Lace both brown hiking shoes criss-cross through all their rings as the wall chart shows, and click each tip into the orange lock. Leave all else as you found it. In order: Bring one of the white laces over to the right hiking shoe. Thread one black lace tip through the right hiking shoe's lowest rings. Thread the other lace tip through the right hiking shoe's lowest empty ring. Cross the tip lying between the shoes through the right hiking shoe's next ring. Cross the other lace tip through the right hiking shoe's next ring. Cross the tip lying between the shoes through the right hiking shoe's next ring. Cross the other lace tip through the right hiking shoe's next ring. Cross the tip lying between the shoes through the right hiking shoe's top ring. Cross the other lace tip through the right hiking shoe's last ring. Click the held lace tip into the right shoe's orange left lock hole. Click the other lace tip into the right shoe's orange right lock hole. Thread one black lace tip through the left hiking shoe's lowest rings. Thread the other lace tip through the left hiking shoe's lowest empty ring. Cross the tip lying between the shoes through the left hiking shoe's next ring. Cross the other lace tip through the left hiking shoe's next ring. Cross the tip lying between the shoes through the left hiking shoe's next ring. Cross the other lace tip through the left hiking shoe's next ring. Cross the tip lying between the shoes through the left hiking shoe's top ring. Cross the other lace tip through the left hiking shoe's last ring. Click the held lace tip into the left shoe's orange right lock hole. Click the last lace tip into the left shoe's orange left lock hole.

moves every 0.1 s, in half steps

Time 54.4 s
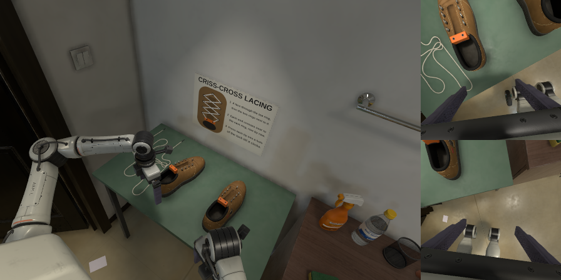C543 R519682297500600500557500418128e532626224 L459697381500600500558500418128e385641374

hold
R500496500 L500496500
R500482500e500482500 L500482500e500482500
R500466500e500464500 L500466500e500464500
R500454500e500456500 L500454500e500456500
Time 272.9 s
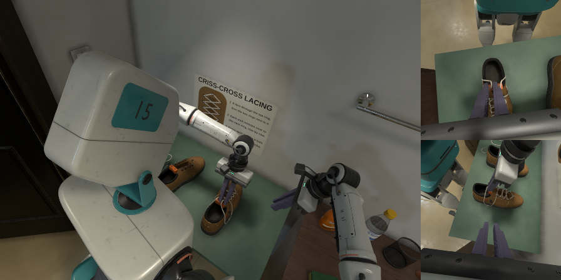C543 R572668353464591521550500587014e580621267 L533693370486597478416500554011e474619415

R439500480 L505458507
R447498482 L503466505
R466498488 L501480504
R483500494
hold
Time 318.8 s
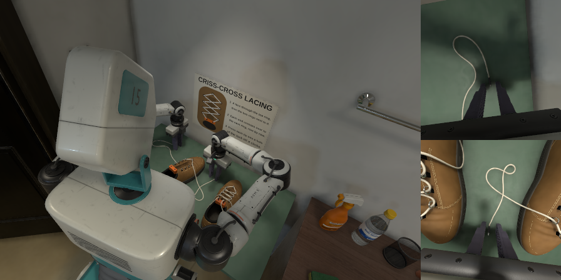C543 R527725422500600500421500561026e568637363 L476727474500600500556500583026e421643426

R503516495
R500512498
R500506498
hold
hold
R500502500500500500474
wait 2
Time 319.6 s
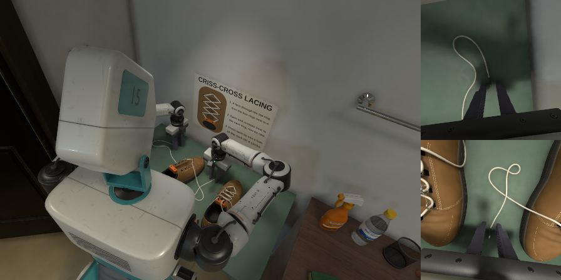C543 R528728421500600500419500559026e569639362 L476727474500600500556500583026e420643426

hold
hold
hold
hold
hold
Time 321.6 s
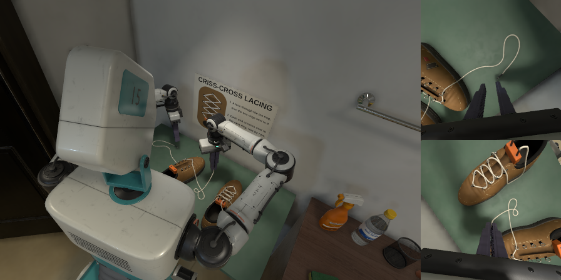C543 R523700418506600497407505464003e566625362 L476707470515597483463521590026e414636427

R432486502490406498500 L498454483468410505500
R428496519488414497500 L497456485463412508500
R427504533489428495500 L496458481461412510500
R431506536490454492500 L495460474460414514500
R440506530491478486500 L490464469460416516500
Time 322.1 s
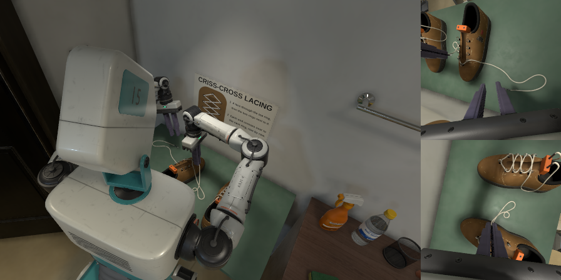C543 R503699423514599492454500411003e546626375 L475695464528591468409535521026e409633427

R454506523493492486500 L491474459455418519500
R468504516496498489500 L490484451453420520500e451490500
R484504509499500494500 L494490443450422524500
R495502505501500496500 L494494441449426526488
L498504444456436525500
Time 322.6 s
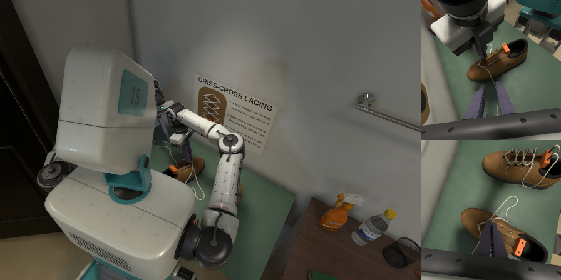C543 R496700427523597489457500410003e531628380 L473691452538581456416511447026e395631426

L505514450463450521500
L513528460477472511500
L518538473489488504500
L516534483
R498500500 L511524488
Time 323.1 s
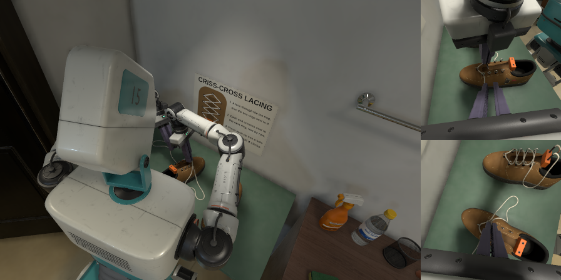C543 R496700427523597489457500410003e531628380 L476698441543575451437486423014e390634426

hold
hold
L500500500
hold
hold
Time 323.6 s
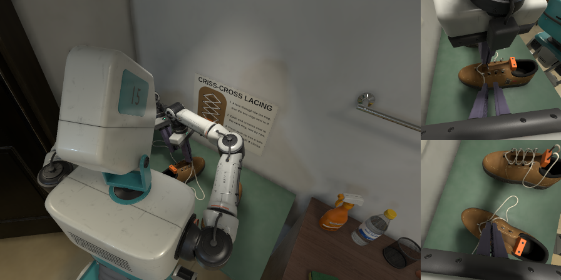C543 R496700427523597489457500410003e531628380 L476699440543575451437486423014e390635426

R500506500
R498514502
R493518503500502502500 L502502498
R491518502501504504500 L505506497
R489514502506508511500 L510514492
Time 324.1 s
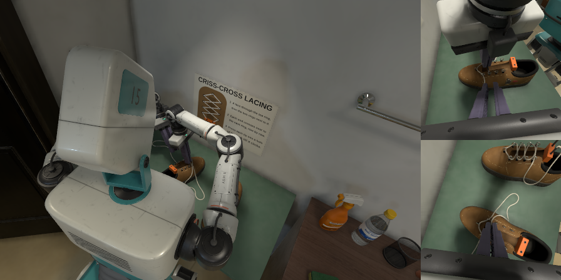C543 R494704427522597489456500410003e531630380 L477700440544575451437486423014e391635426

R489510504511514517500 L513518487
R487506503512518519500 L516520483
R487506503512520519500 L516520485
R487504505511520517500 L513518487
R489504506509518514500 L514516485
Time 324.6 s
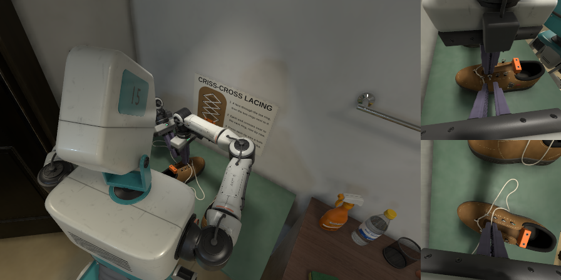C543 R491706428505600497441501419003e541631378 L481705436543575451437486423014e392637427

R493502503506512510500 L515512487
R498500502503506505500 L515508489
L512504490
L510504492
hold
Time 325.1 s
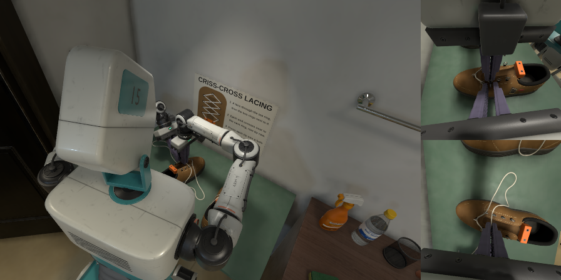C543 R490706429500600500437500423003e544632377 L485707433543576451437486423014e394638427

hold
L500500500500500502486
hold
hold
hold
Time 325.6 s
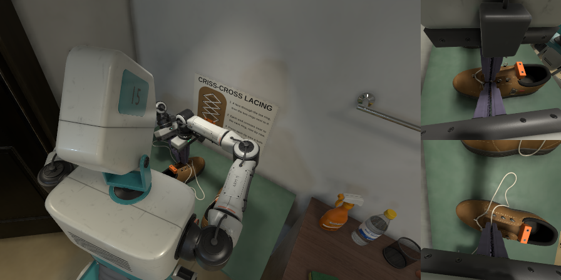C543 R490706429500600500437500423003e544632377 L485707433543576451437486424004e394638427

hold
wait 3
R500502500500500500510
R500502500500500500505
L498498502
L493498505
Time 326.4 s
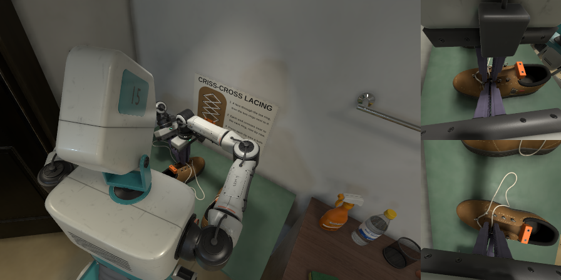C543 R490706429500600501437500423013e544632377 L485707433543576451437486424003e394638427

R498500498 L483500513
L473502521
R500498498500500500504 L465498527
R500492498 L460492532
R508480493 L461472530
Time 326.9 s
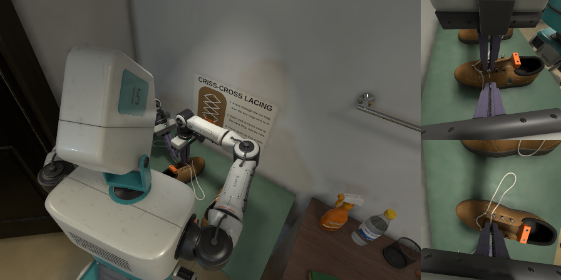C543 R490706429500600500437500423007e544631377 L478707438543576451437486424003e391638426

R519468486503502505500 L468444526500498498500e481468494
R535462473508504510500 L483414513501496496500e472456488
R552460458513506515500 L494386499502490492500
R560460450517506518500 L503366486501486488500
R561462448516506520500 L507356479499484485500
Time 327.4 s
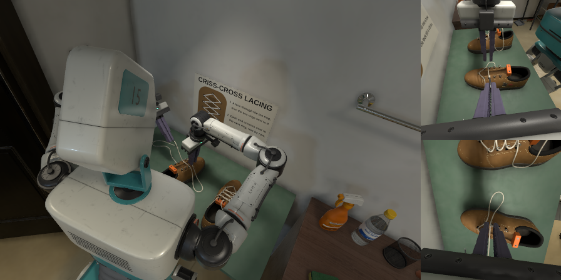C543 R501695420490599511434501425012e565627364 L473681441551573455443491419003e381627423

R551470456513506517500 L509354475498484483500
R535482471506504511500 L511352476498484483500
R518490485503502505500 L509352477498482483500e469458473
R507496495500500502500 L509350477496482481500e471458471
L509354475496484481500
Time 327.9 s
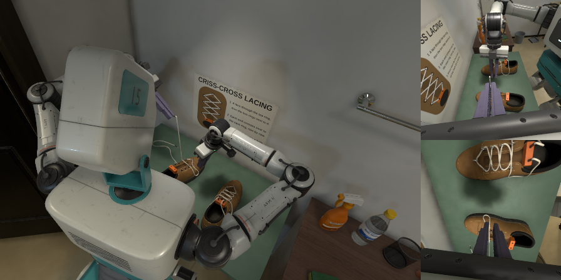C543 R509690413481596518431500427012e578628350 L475640434569563465456498410003e370615415

R500502500 L511356476496486481500
L511370478495488485500
L508392483496492489500
L506422489497496493500
L503454495499498496500
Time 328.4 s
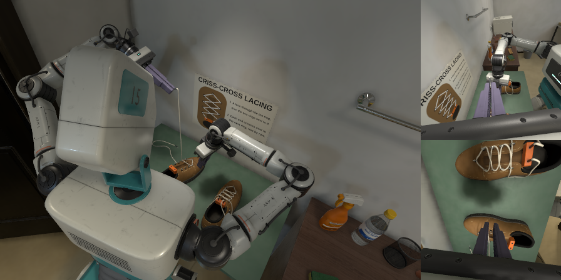C543 R509690413481597518431500427012e578628351 L477607429579554470465499406003e370607411

L503478497
hold
L500500500
hold
hold
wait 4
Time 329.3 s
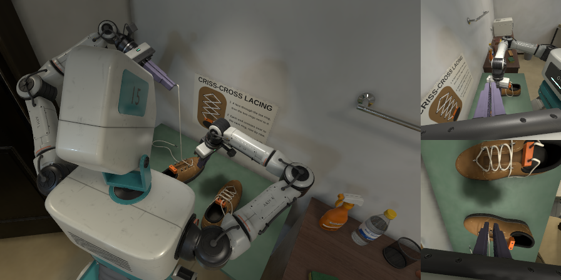C543 R509690413481597518431500427012e578628351 L478605429580553471466500406003e371606410

R500500502497514503503 L485506511500500500508
R502498502494530511500e506496491 L464512525
R503498503487554520500 L435524545
R505496503481574529500 L416534557502502500500
R507498504477586532500 L418546558512506503500e478522497
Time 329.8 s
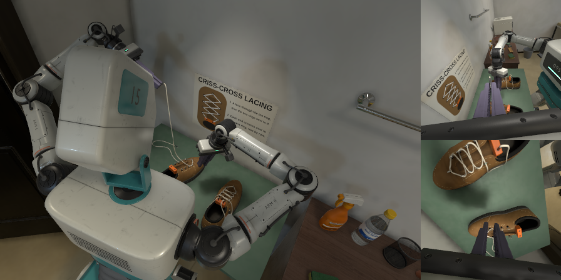C543 R510690413472595517408479468015e580629348 L462611440580553471465501406004e366611410

R508500502472590533500 L434558547526514504500e486514499
R506500499470590534500 L470570524546530506500
R508500500468588536500 L503584505563544510500
R507502495464588535500 L522588493571554511500
R506502493460586534500e514504474 L529588490569560513500
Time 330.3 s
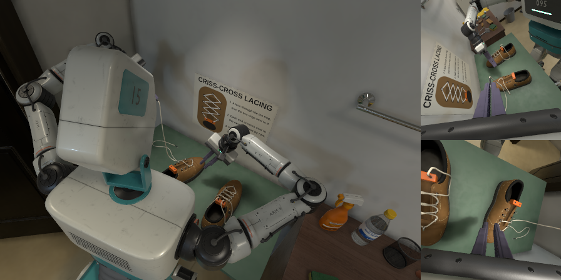C543 R512690413457588518430455555015e585632341 L459632443565572476432540438004e366615412

R502502492455584535500e511498476 L529590488565566512500
R501502494453582535500e511504478 L527590488563570514500
R502502492452580534500 L519590488558572515500
R500502490450580534500 L508590490554576516500
R496500491446578533500 L480592498548580517500e510514510
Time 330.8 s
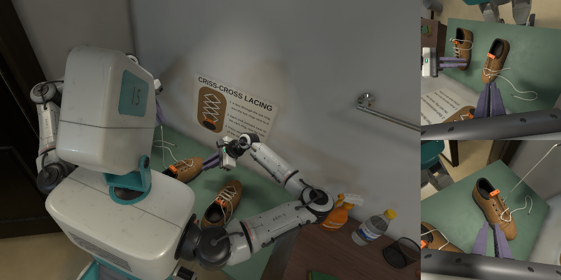C543 R512691411443580519507482598015e588633334 L464658440539591485411541521004e373617416

R494498490443576535500 L449594507544582516500e489518502
R494496490443572535500 L429598515537586516500
R492496490444564531500 L422600522533588517500
R493498494456548523500 L415600531527590518500
R497498497472530516500 L413602540523592517500
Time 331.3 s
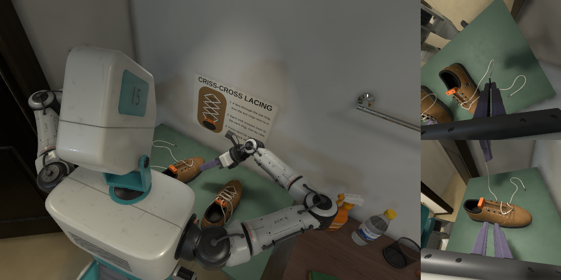C543 R510690409433572519556532577015e590634330 L446682445517598493450514585004e368625416

R498498498486514509500 L424600549519590516500
R500500500 L441594555515586516500e497526503
L469586557512580513500e519520514
L501580553508572508500e536522522
L531578535505564505500
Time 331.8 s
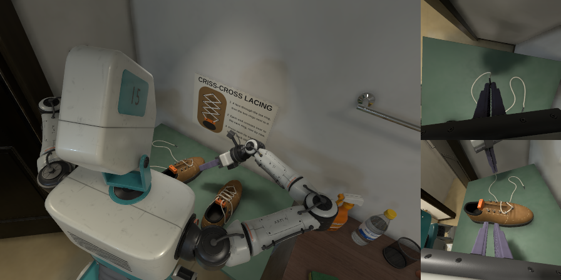C543 R510690409431570518559539571015e590634329 L434710460501600499531501595004e370634419

L554572516503556503500
L561564493502540500500
L557556474500524498500
L550542470500512498500
L545528471
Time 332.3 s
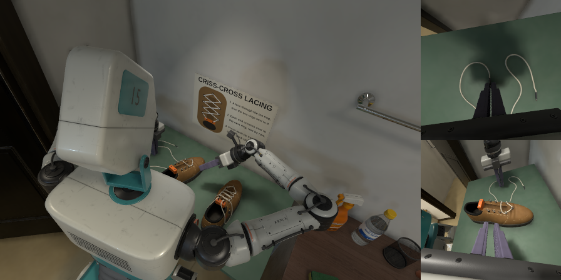C543 R510690409431571518559539571015e590634329 L447725457500600500556500583004e382640424

L540516474
L536510475
L526504483
L517502489500500500522
L507500495
